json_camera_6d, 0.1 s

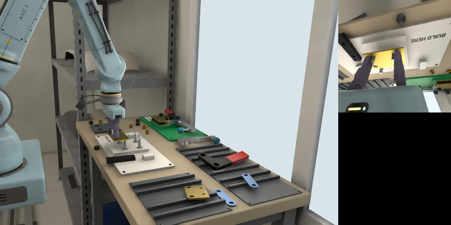R -182 55 981, -2 97 24, -43 -23 88, 45. Base. Camera 352, 3 -97 -24
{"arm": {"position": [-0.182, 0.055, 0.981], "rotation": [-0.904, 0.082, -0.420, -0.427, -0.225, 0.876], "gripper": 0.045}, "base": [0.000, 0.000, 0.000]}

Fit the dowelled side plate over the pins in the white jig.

{"arm": {"position": [-0.182, 0.057, 0.981], "rotation": [-0.903, 0.083, -0.421, -0.429, -0.224, 0.875], "gripper": 0.035}, "base": [0.000, 0.000, 0.000]}
